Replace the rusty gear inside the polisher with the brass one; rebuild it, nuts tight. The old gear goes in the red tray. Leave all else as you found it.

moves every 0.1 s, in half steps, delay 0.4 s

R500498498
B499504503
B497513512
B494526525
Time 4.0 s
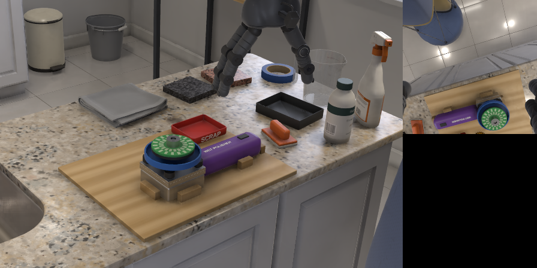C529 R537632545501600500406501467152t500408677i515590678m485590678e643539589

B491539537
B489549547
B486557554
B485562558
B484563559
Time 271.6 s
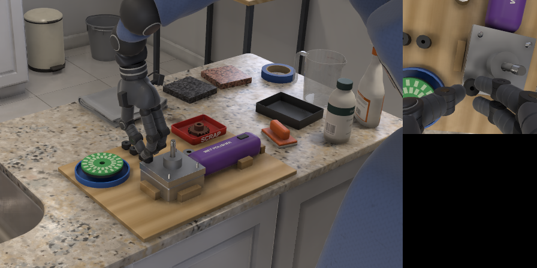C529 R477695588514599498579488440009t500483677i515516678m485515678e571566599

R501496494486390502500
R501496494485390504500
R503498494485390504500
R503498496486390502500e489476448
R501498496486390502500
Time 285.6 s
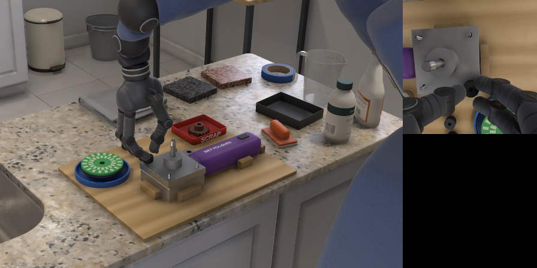C529 R479696588514599499423510437009t500483676i515515678m485515678e571580613

R497498495488396502500
R497498495486396502500e494472469
R498498498486396502500
R499498496486394502500
R499498494486392502500e493470461
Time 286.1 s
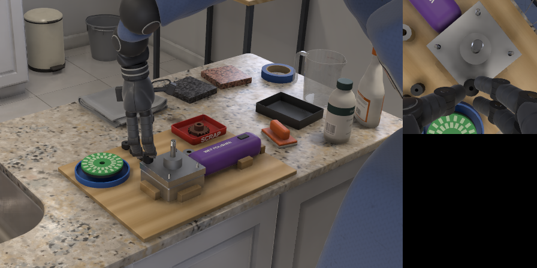C529 R478695588514599499504498400009t500483676i515515678m485515678e571572606

R499498496488394502500
R499496496492424503500
R499498496496466501500
hold
hold
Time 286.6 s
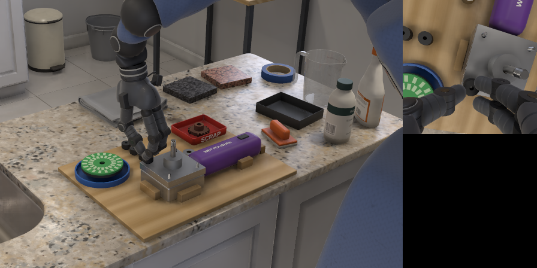C529 R478696588514599498578488438009t500483676i515515678m485515678e570564596

R501510496
R503520496500508500500
R502516498504542501500
R502508498510580499500i500501500e499532536
R502508498514600498500e499536538
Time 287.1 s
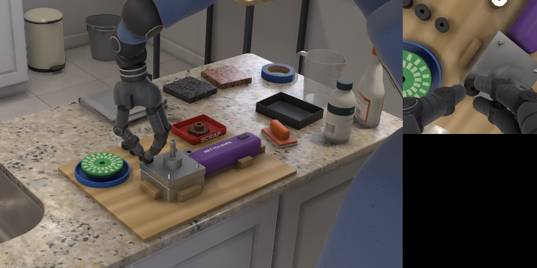C529 R477696588514599499594486468009t500483676i515515678m485515678e570561592

R501504496514598498500e497536536
R499492496508566499500i500504502
R495480493t500502500i500506503m500496499
R495482493
R499490494i500501500
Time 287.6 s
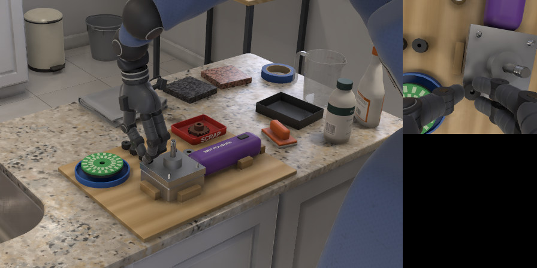C529 R478698589514599499563491423011t500482677i515512676m485518679e570566599

Rm500499500
Ri500499499m500501500
Ri500499500m500501500
hold
R501498496501500504500t500493500i500507500m500507500
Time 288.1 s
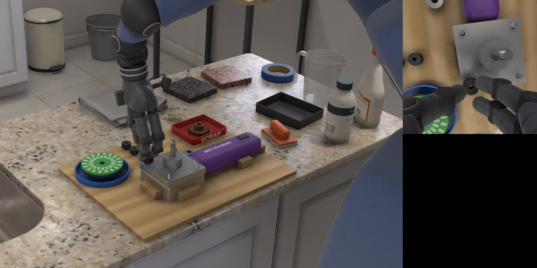C529 R478695588514599499547492412010t500483677i515517679m485515678e571568601

R505496497503500510500m500507500
R508496499502500516500
R510500499502500518500t500497500
R506506497502500516500
R501510496
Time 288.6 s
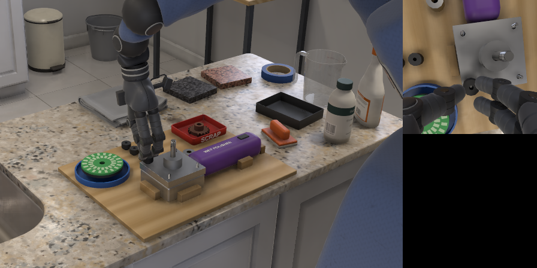C529 R478696588512599499547494412015t500481677i515518678m485518678e572568602

R499512496
R499516494
R501512496
hold
R500498498
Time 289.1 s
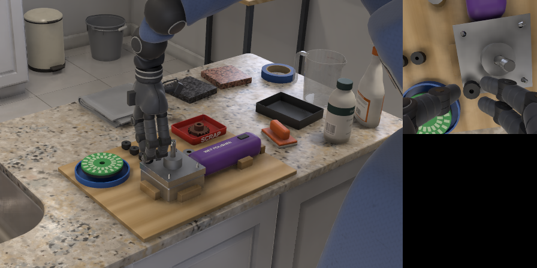C529 R479697588500600500547501412024t500476677i515523678m485522678e581569609

hold
hold
Rt500505500i500495500m500495500
hold
Rt500505500i500495500
Rt500501500i500495500m500495500
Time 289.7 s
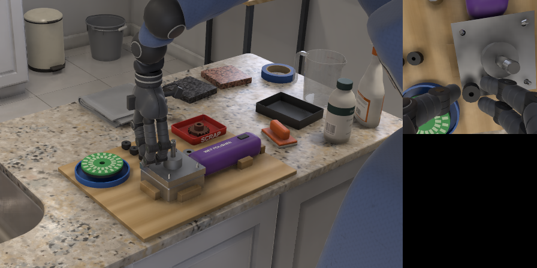C529 R479699588500600500547500412024t500476677i515523678m485522678e580570610

Ri500495500m500495500
Ri500495500m500495500
Rt500512496i500493497m500494497
Rt500523490i500486493m500487493
Rt500531485i500480490m500480490
Rt500528485
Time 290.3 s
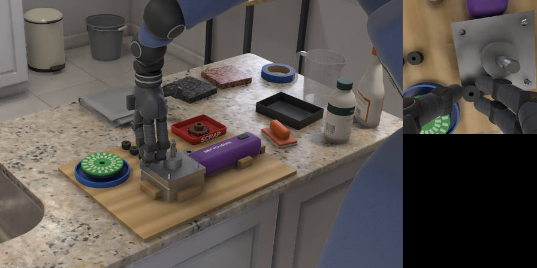C529 R479699588500600500547500412014t500479677i515516679m485516679e580570610

R501496496500514500500t500528486i500479491e498502502
R501496496500536500500t500527486
R503496496500552500500
R503496496498558500500m500480491
R503496496498560500500e500520518
R503496494500560500500
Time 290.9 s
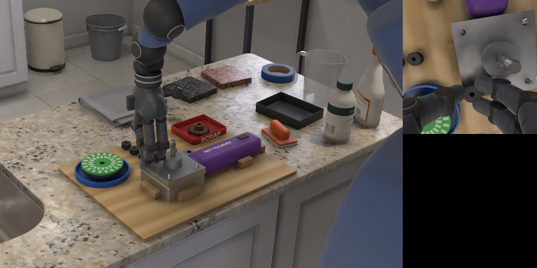C529 R479700589500600500544500410009t500483676i515515677m485515677e580570610

R501496494500552500500
R501496496500538500500
R501496496500526500500
R501498496500496500500
hold
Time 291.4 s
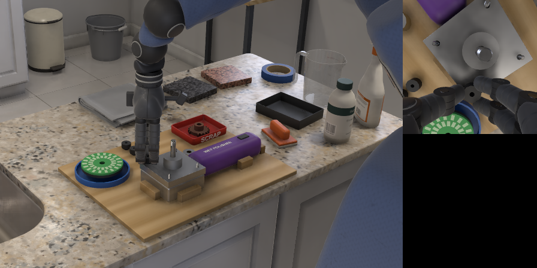C529 R479700589500600499501499400009t500483676i515514677m485515677e581574614

hold
hold
hold
R499498496500500500500t500521491i500486494m500484494
R499496496500498500500t500507497i500495498m500494498
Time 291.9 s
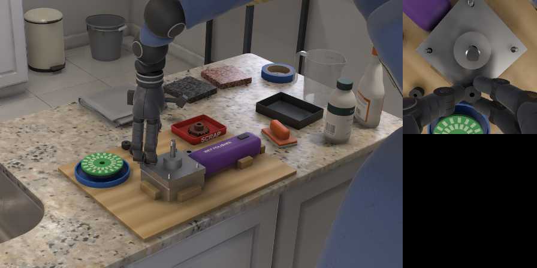C529 R479700589499600499484499401009t500483676i515514677m485515677e581576616

Rt500499500i500501500m500501500
R501492496t500498500i500502500m500502500
R500478498t500497500i500503500m500503500
R500464498t500497500i500504500m500504500
R500470498t500495500i500508500m500506500
Rt500496500i500507500
R498498498
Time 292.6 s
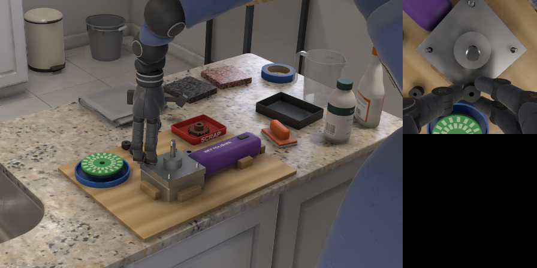C529 R479699588500600499485499401015t500480677i515516678m485518678e581576616

hold
R499494496500494500500
R501478496502468500500e501478480
R500458498502440500500e505458464
R499446504502420500500e508450459
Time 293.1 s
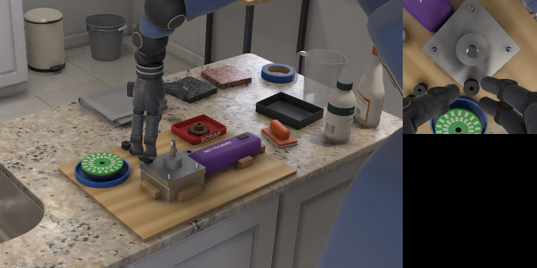C529 R479695589500600499485499401026t500475677i515524678m485524678e583574615

R496444512502410500500e510452457
R492466527502406500500e503454452
R488494543500406500500e493468461
R487512553500406500500e485484474
R488524555500404500500e482494481
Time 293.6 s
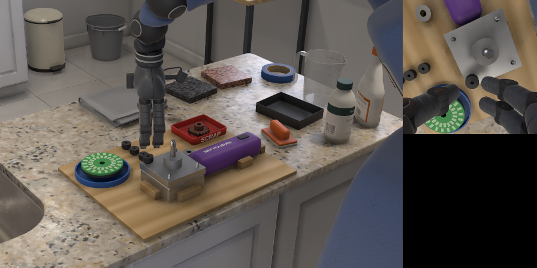C529 R479688589500600500522500402027t500475677i515524678m485524678e584566609

R489528551502402500500
R489530549502402502500
R488534545502400502500
R490542541502398502500e466504481
R492546531502402502500e469514492
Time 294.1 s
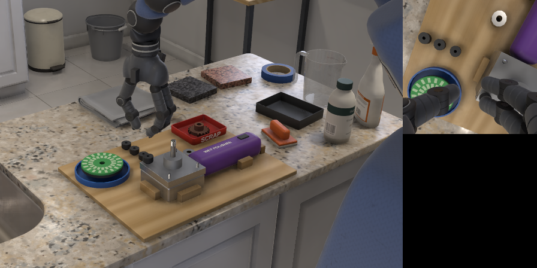C529 R476688602501600499592499461027t500475677i515524678m485524678e583558599

R495546522502412502500e481532524
R498536512502436502500e490540541
R501518504500468500500e496526530
R501502496500490500500
hold
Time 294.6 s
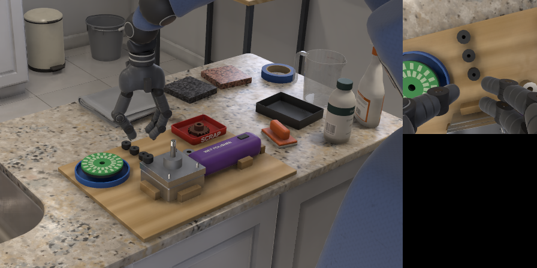C529 R474697612501600500592500540027t500475677i515524678m485524678e576559594

hold
hold
R500514500e495524522
R502530500e496542542
R502542498e497552552
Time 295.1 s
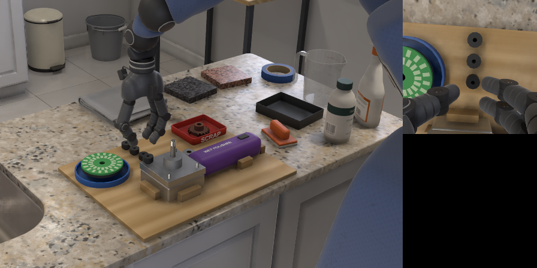C529 R474702614500600500576500565027t500475677i515524678m485524678e575563599

R502540498e495552548
R501532496e495546540
R501522496e496536530
R501510496502502500500e496522516
hold
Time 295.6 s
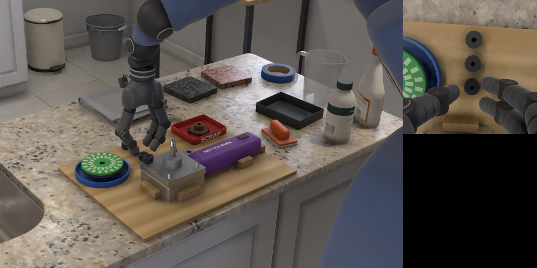C529 R474708615500600500576500565027t500475677i515524678m485524678e575569606

hold
hold
R500500498t500504500i500497500m500496500e497512510
Rt500505500i500496500e500520518
R500500498m500496500
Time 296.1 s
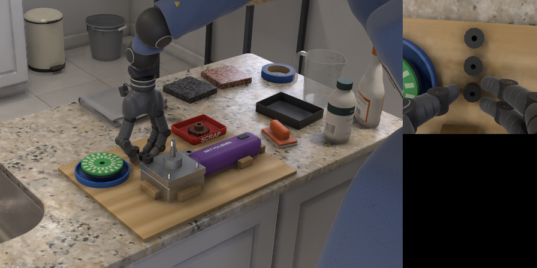C529 R474714614500600500577500564027t500475677i515524678m485524678e575576612

R500500498t500505500i500496500m500496500e500522518
R501500496t500505500i500496500m500496500e500520514
Rt500505500i500496500m500496500
Rt500499500i500496500m500501500
Rt500503498i500499499m500498499
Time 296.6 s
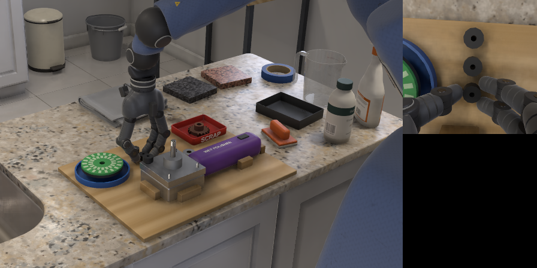C529 R474714614500600500577500564019t500479677i515521678m485520678e576578614

R501494496t500507497i500496498m500495498
R500476498t500509497i500496498m500493498e503508508
R500452498498496500500t500506498i500496499m500495499e512506514
R503432496498478500500e515482496
R507416491500458500500m500495498e516456474
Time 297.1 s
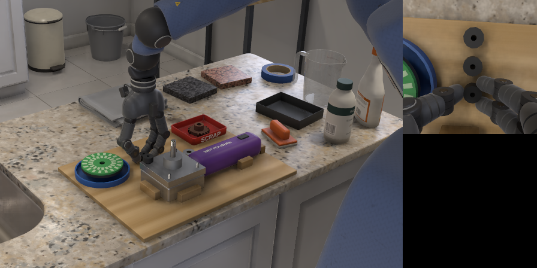C529 R474714614500600500577500564014t500481677i515518678m485519678e576580615

R521406477502444500500t500506498i500495498m500494498
R537406463500436500500t500507498i500494498m500493498
R555416451500432500500t500508497i500493498m500493498
R566430442500432498500
R573448435500434498500t500509497m500492497
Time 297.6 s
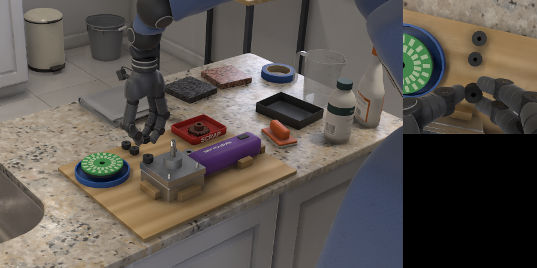C529 R475702614500600500566500575012t500483676i515519678m485518678e580575614

R578464430498434498500e566450473
R582480428498434500500
R582494428500436500500
R569516441500442498500
R549532454498452498500
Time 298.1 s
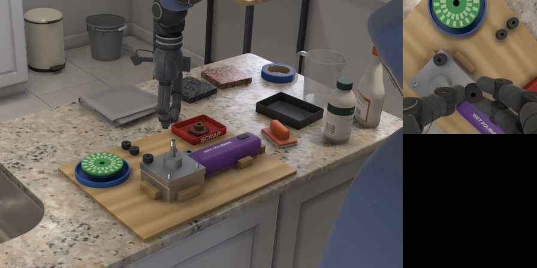C529 R489682602500600501512499599012t500483676i515518678m485517678e596557605

R524540473498468498500
R510536489498484498500
R503522494498494500500
hold
R501496496500500500500
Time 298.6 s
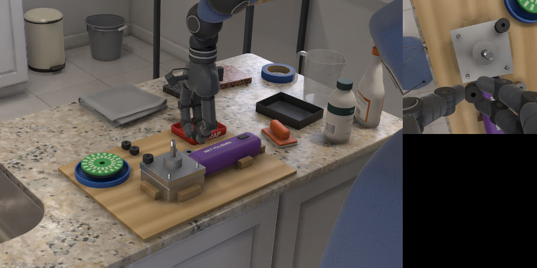C529 R509684586500600501457499590011t500483676i515518678m485517678e610549601

hold
R499500496e494498497
R497512494
R497524494
R497532494
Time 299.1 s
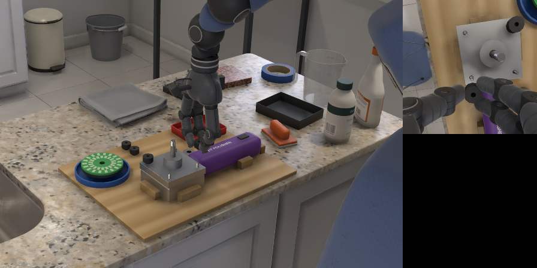C529 R509688585500600500453500588011t500483676i515518678m485517678e609551603

R499532496
R501524496
R501518496
R500514498
R500514498
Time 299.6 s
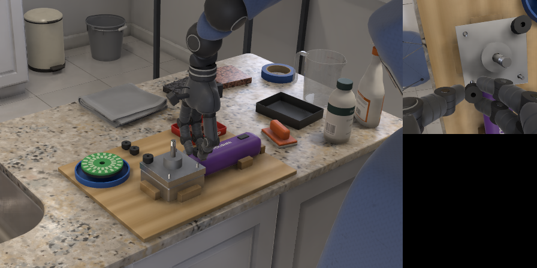C529 R509694584500600500453500588011t500483676i515518678m485517678e606552604

hold
hold
hold
R499500496502540500500e497508510
R497502495502582500500
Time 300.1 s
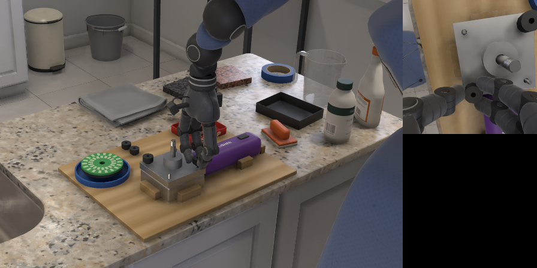C529 R509699584500600500453500588011t500483676i515518678m485517678e603555606

R497500495500600500500e498526526
R496498497500602500500
R496498497500604500500e500526526
R496498497500604500500
R496498497500602500500e501524524
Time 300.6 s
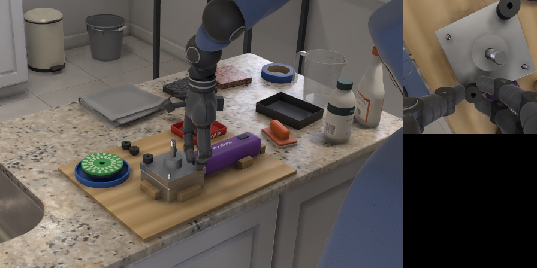C529 R508699584500600501488499599011t500484676i515518678m485518678e602557608

R498498500500596500500
R498498498500562500500
R500498498500524500500
R501498496
hold
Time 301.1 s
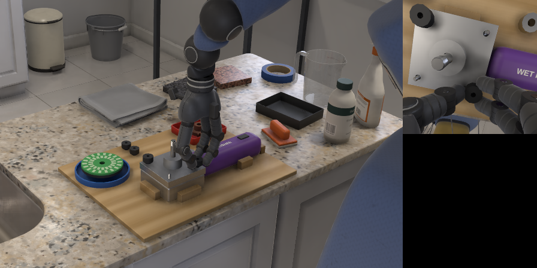C529 R507699585500600500565500576011t500484676i515518678m485517678e603563614

Rt500506497i500495498m500495498
R500496498500498500500t500502499i500498499m500498499
R502496498500496500500t500499500i500501500m500501500
Rt500498500i500502500m500502500
R501492496t500497500i500504500m500504500
R501486496t500496500i500505500m500505500
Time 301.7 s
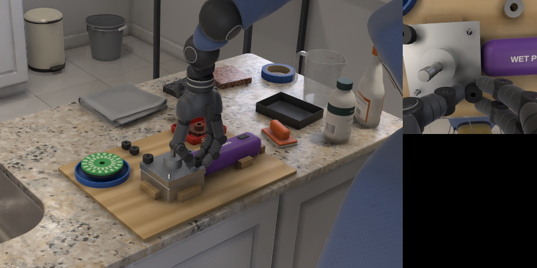C529 R507699585500600500583500555012t500483676i515518678m485517678e603565615

R500478498m500503500
R500476498t500497500i500501500e507488493
R499478496
R499486496
hold
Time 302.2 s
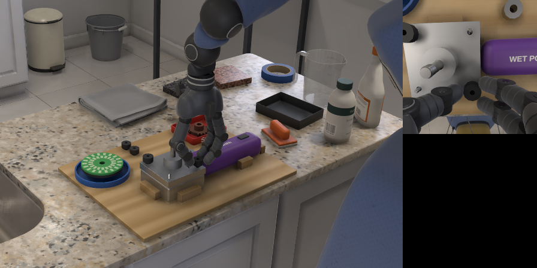C529 R508698585500600500582500557021t500479677i515522678m485522678e604564615

hold
hold
R503498496501458504500t500505500i500497500m500496500
R505496495503414508500i500496500e527488496
R509496495507396511500t500505500i500496500m500496500
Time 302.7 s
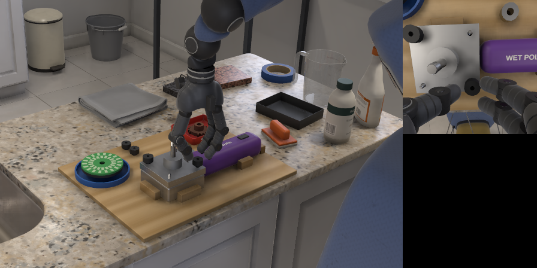C529 R508694585500600500582500557023t500476677i515522678m485522678e605562614

R509496493507398511500t500503500i500496500m500496500e533486496
R507498495509398511500t500502499i500499500m500499500e531488498
R506498497511400510500t500505498i500497499m500497499
R506498499513398510500t500501500i500499500m500499500e527492498
R504498499513400506500t500504499i500497499m500497499
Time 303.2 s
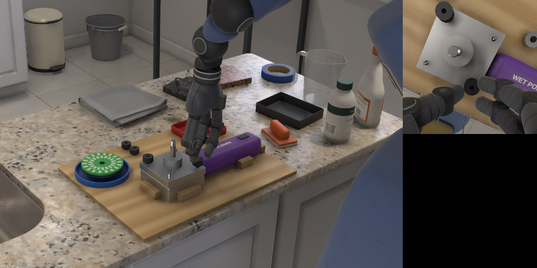C529 R509694584494600501538501592015t500481677i515519678m485518678e609559612

R503498496514400502500t500506498i500495499m500495499e506486485
R500498498510424499500t500499501i500501501m500501501e499484480
R500496498506464499500i500500501m500501501
Rt500495502
R500500498500500500500
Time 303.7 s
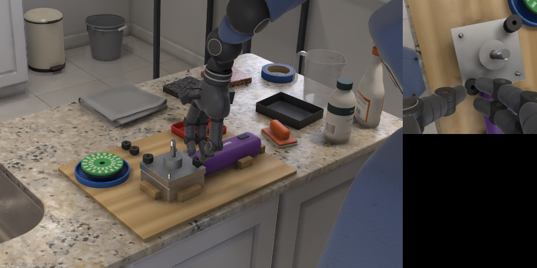C529 R510694584486599501451492587008t500485676i515516677m485515677e616556610

hold
hold
R499506496
R497520495
R496522497496526499500
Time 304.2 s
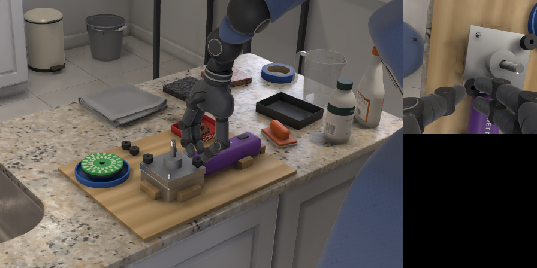C529 R510694585486599501430489571009t500483677i515515678m485515678e615553607

R496510497490564501500e495520522
R499506496486590500500i500502501e499522522
R499506496486598500500
R498506498486602500500e496526526
R498506498486600500500i500503502m500501501
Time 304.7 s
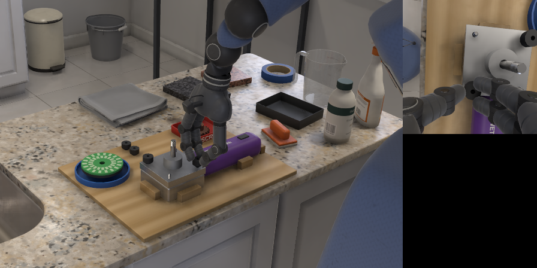C529 R509697585486599501440490579009t500483677i515514677m485515677e614555609

R498506498484600500500i500504502e497524524
R498506498484602500500t500502499
R500506498486600500500i500505503
R500504498486600500500i500506503e499524522
R500504498484600500500
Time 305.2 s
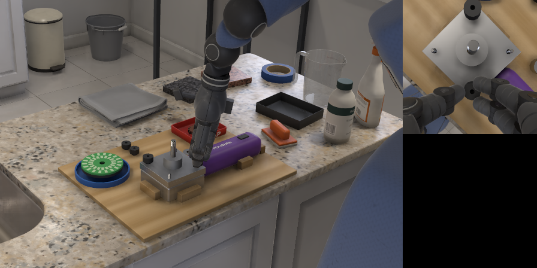C529 R509697585486599502523502597010t500482677i515513677m485516678e614559614

R500504498484600500500i500505502e501524520
R500502500486602500500i500502501m500499500
R500500500486600500500t500502500e499522520
R502500500486600500500i500498500
R502500500486602500500t500503500i500497499e501522520
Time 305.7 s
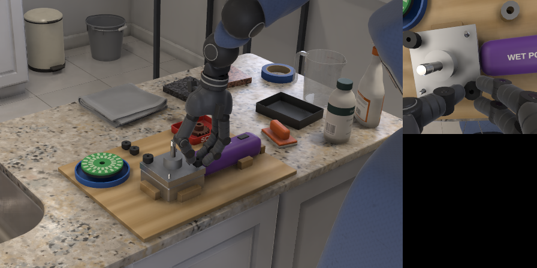C529 R508697585486599501586512550012t500482677i515517679m485517679e614564618

R502502500486602500500t500503499i500496498m500498499
R504502499486600500500e502520516
R504502499486600500500t500503499
R504502499486600500500i500497499m500497499e502520516
R504502499486600500500i500497499
